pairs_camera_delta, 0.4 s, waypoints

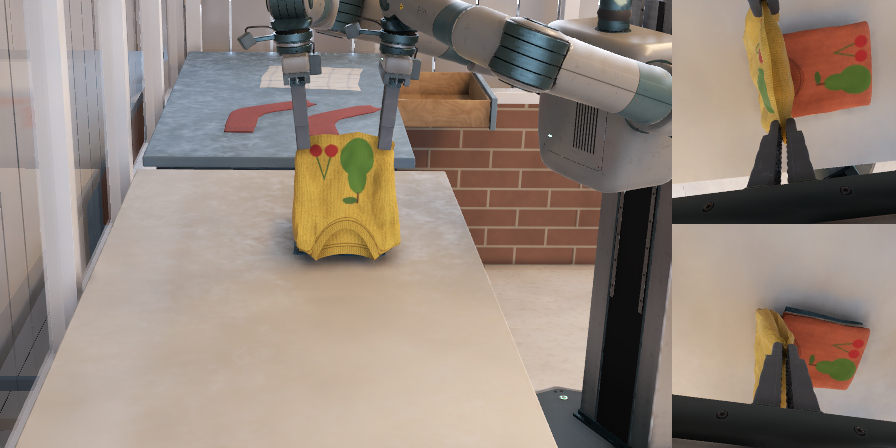R -60 -151 2046, 8 94 32, -4 -32 95, 6. L 89 -150 2052, -12 94 31, -3 -31 95, 7. Base. Camera 792, 2 -94 -35

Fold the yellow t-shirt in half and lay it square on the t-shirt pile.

R: position x=-1 y=+12 z=+39 rotation rx=-4.1 ry=-0.3 rz=-0.6 grip=-6 | L: position x=-1 y=+13 z=+39 rotation rx=-4.1 ry=-0.2 rz=-0.3 grip=-7
